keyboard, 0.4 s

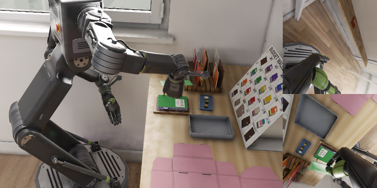R 176 691 1248, 14 32 94, -14 94 -30, 0, tips 15 40 124, 17 52 125, 7 45 63, -10 43 56, -22 42 51. L -113 1008 1490, 2 8 -100, -54 -84 -7, 96, tips 15 12 123, 21 -106 124, 4 -106 125, -13 -107 122, -28 -104 102. Base. Camera 1616, 2 51 86, 100 -3 0

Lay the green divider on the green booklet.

R> a7 f55 s27 i4 e5 thumb 2 0 0
